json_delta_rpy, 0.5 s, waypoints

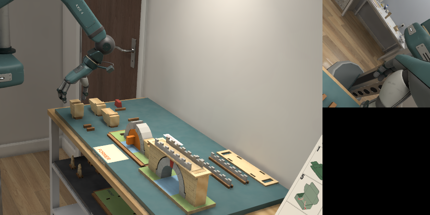R 147 382 142, -16 0 -99, 0 -100 0, 61, tips 15 9 124, 21 85 125, 4 85 125. Base. Camera 1704 -203 732, -79 50 -35, 51 86 7

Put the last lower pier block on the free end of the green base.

{"arm": {"position": {"x": 0.9, "y": -0.1, "z": -0.1}, "thumb": {"thumb_x": -0.4, "thumb_y": -0.3, "thumb_z": 0.0}, "index": {"index_x": -0.1, "index_y": 0.5, "index_z": -0.1}, "middle": {"middle_x": 0.1, "middle_y": 0.7, "middle_z": 0.0}}, "base": {"forward": -89.8, "left": 0.0, "turn_left": 0.0}}
